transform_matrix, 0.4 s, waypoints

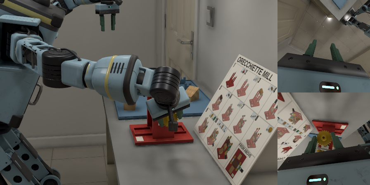R 512 -562 116, 20 69 -70, -94 -6 -33, 47. L 384 401 254, 0 0 -100, -89 -45 -1, 47. Base. Camera 279 -1715 543, 12 95 -28, 99 -12 -1
right matrix: 0.275 -0.940 0.201 0.512 -0.722 -0.064 0.689 -0.562 -0.635 -0.335 -0.696 0.116; gripper: 0.047
left matrix: 0.447 -0.894 0.004 0.384 -0.894 -0.447 0.005 0.401 -0.002 -0.006 -1.000 0.254; gripper: 0.047
base: 0.000 0.000 0.000

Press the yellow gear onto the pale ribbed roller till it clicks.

right matrix: 0.194 -0.966 0.170 0.510 -0.705 -0.017 0.709 -0.524 -0.682 -0.257 -0.685 0.076; gripper: 0.037
left matrix: 0.442 -0.897 -0.002 0.384 -0.897 -0.442 0.002 0.401 -0.003 0.001 -1.000 0.253
